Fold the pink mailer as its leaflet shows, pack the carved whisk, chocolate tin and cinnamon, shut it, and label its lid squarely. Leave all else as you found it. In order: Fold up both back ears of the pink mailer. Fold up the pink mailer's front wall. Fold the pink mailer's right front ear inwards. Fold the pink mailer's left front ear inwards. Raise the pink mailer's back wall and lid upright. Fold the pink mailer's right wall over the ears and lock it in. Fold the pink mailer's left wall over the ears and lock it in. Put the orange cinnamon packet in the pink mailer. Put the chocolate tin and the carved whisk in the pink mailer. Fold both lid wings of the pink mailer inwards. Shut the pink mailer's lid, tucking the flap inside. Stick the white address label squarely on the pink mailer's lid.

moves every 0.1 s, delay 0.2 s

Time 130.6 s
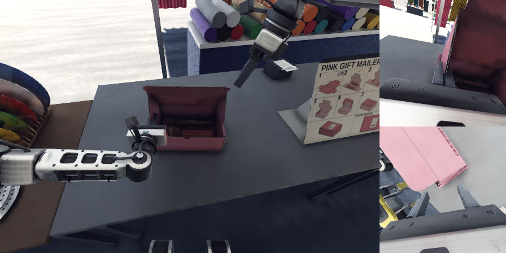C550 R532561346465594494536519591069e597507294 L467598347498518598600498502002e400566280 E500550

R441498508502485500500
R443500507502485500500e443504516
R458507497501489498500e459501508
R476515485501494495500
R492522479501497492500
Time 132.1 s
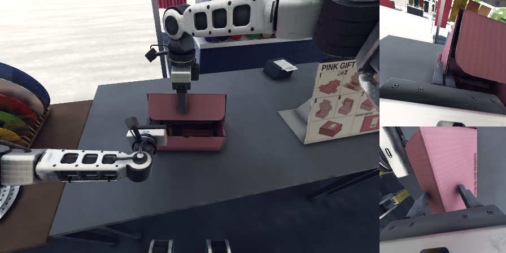C550 R494582344500600492501508600074e552511307 L467598347498518598600498502002e401566280 E500550

R501505506514500500490e503488497
R502504508514500500500e501486496
R501504506513501500489
R501502506509501500500
R501502501504500500500
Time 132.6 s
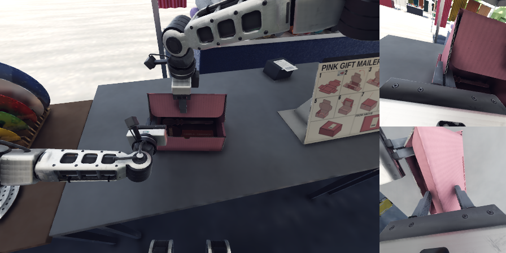C550 R494585347500598519500481598056e554505306 L467598347498518598600498502002e401566280 E500550

hold
hold
L500499499501499500522
L500498494501499500525
L500497478
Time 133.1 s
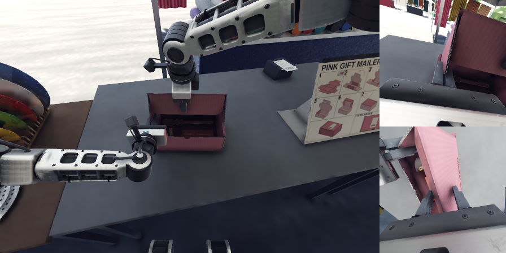C550 R494585348500596528501472596046e554503305 L467598347498518598600498502002e401566280 E500550

L498495463500500501504
L490494462499501502500
R501503500501501500500 L479495473498502502500e476488484
R501509496509501499500 L467497493493503503500e467472483
R501516491517500499500 L462499510486503504500e465461484
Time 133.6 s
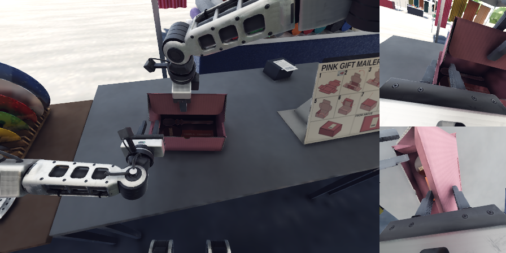C550 R494585348500596528501472596047e554503305 L466596335498518598600499502031e397568275 E500550

R501522488522500499500 L471499520478502503500
R501525488523500499500e478502499 L484499523473501502500
R501525487519500500500e483514504 L492499523471500501500
R501522486513500501500e492522507 L493499521470500501500
R500516486502501501500e505522508 L493498518472500500500
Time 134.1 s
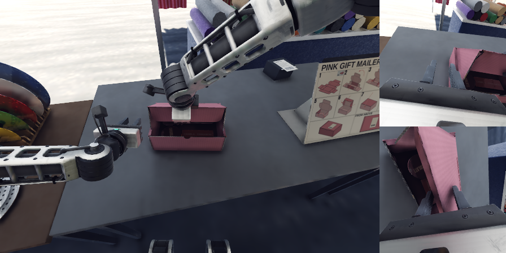C550 R494593344501583555500445583047e547499303 L451595339501546589600504497031e384550271 E500550

R500507488487501500500e520515507 L494498515475500500500
R501501491474500500507e526509505 L496499511481500500500
R501499491468500501500
R500501489466500501514 L500501500497499500500
R499505487467500501500 L500501499
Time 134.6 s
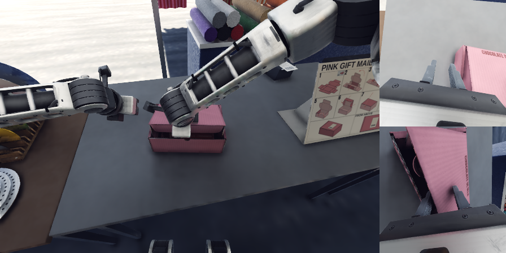C550 R494599338501587549501451587049e551508306 L448593348501580560600503495031e386539278 E500550

R499511488473500501513
R499518490483500501500
R500520494
R500517497498500500500
R500512499499500500503
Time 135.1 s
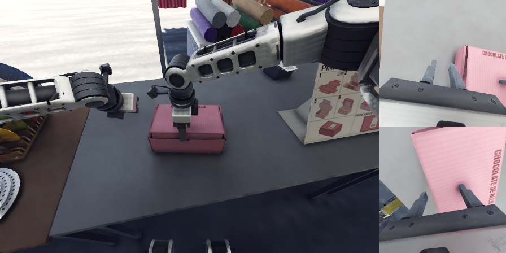C550 R494602332500600502501498600077e556518309 L448593348500582557600502496031e386539279 E500550

hold
hold
hold
hold
hold
R501493500
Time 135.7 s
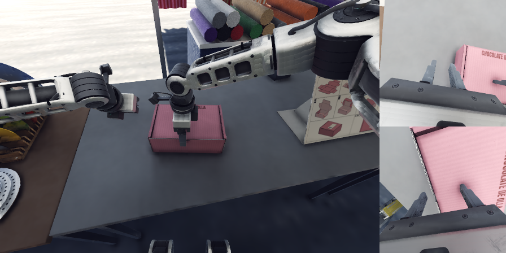C550 R494606332500600501501499600080e556521309 L448593348500582558600502496031e386539279 E500550

R501481498e502488499
R500471490e505478497
R502469480500501500500
R514478470500506500500
R527488464499513500500
R537496462499518500500e535480489
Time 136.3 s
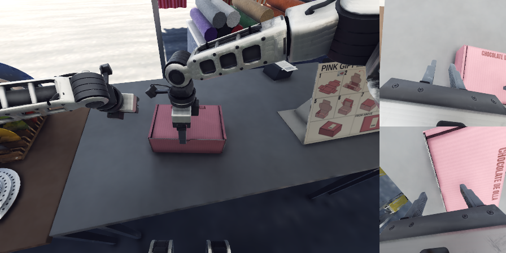C550 R494596327500600501502499600080e559513308 L448594348500582558600502496031e386539279 E500550

R541500462500520500500
R542502461500520500500
R541502463499519500500
R535501469499516499500
R526501476499513499500 L500500500
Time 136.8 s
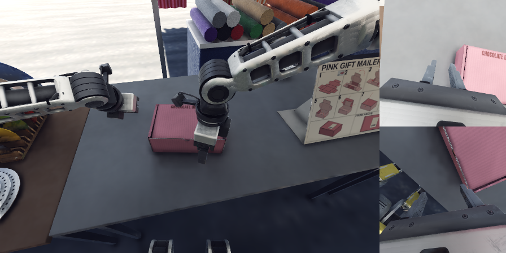C550 R513593307499600501532499595080e577504302 L448593348500582557600502496031e386538279 E500550

R514501487
R505501496500502500500
hold
R500500500
B499500499
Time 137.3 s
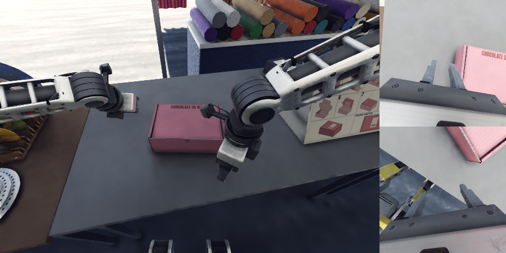C550 R525594297500600500549500587080e587502297 L448593348500582557600502496031e386538279 E500550

B493500492
B483500480
L501499499 B470501465
B457502452
R501500499500501500500 L501499499 B448503440
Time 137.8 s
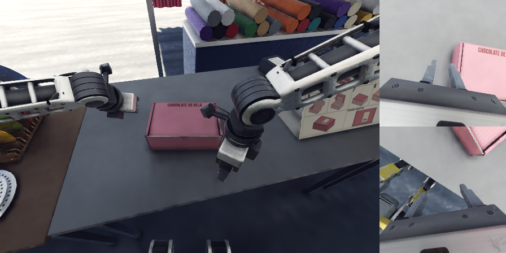C550 R525594297500600500549500587080e586502299 L448594348500582557600502496031e386538279 E500550

L501499499500501500500 B441503432
B437504428
R500499499 B436504426
B438505427
B442504432
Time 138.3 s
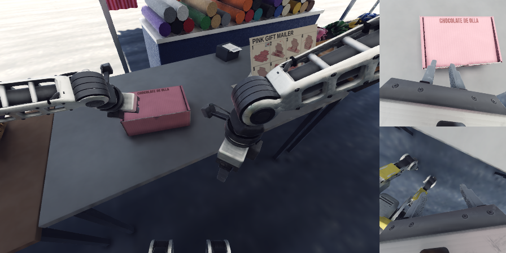C550 R525594297500600500549500587080e585502303 L448593348501582557600502495031e385538279 E500550

B448503440
B457502450
B468502462
R499501501 L499501501 B480501477
L498501501 B493500490
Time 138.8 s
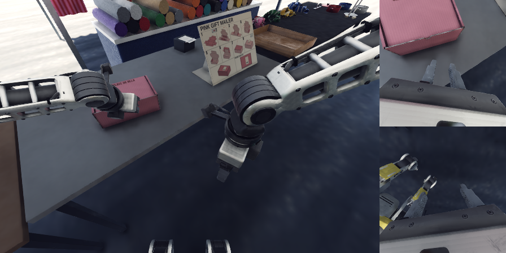C550 R525594297500600500549500587080e586502301 L448593348501582557600503495031e386539280 E500550

R499501502 L498501501 B504500494
B514500489
L500501501500499500500 B522499480
B530499471
R501500500 L502501501500500500500 B538498463
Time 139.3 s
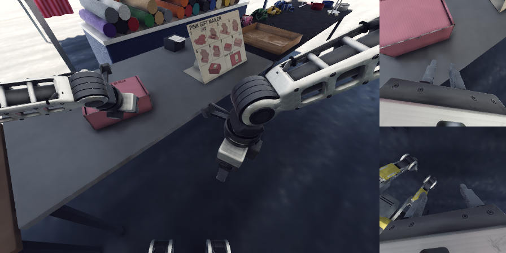C550 R525594297500600500549500587080e587502297 L448593348501582557600502495031e386538277 E500550

B545498456
B552498449
B557497444
B562496439
B566496436
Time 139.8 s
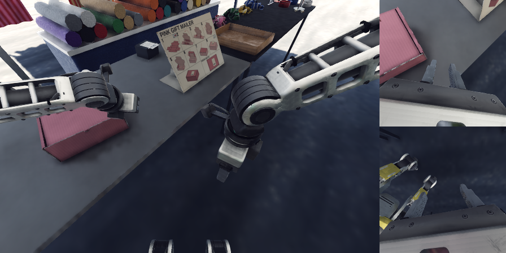C550 R525594297500600500549500587080e586502296 L448593348501582558600502496031e386539274 E500550

B569496433
B571496431
L501500500 B571495430
B571495430
B570495432
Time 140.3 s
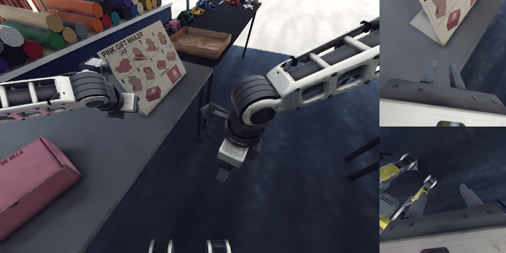C550 R525594297500600500549500587080e585502296 L448593348501582557600502496031e385539272 E500550

B567496434
B563496438
B559497442
B554497447
B548498453
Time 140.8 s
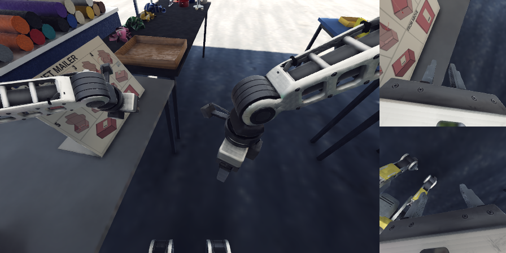C550 R525594297500600500549500587080e586502296 L448593348500582557600502496031e386539273 E500550

L500499499 B541499460
B533499468
L499499499 B525499475
L499499499 B517500484
L499499499 B508500492
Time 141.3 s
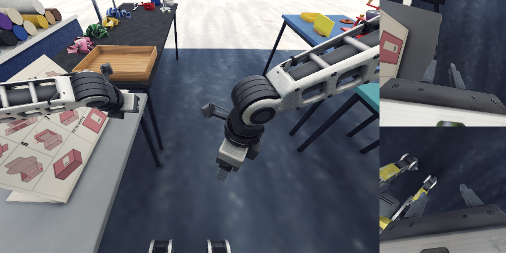C550 R525594297500600500549500587080e587502296 L448593348500582557600502496031e386539277 E500550

hold
hold
R500500500
R499501501500499500500
hold
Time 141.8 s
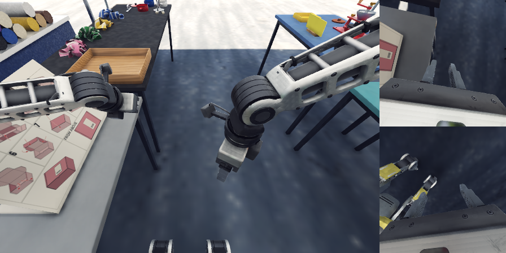C550 R525594297500600500549500587080e587502298 L448593348500582558600502496031e386539279 E500550

hold
hold
Le500508498
Le501518496
Le502525494
Le503526494
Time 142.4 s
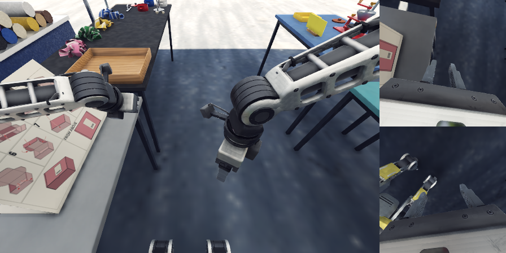C550 R525594297500600500549500587080e587502297 L448593348501582558600502496031e386540279 E500550

Le504527493
Le506528493
Le508528493
Le510528493
Le512529493
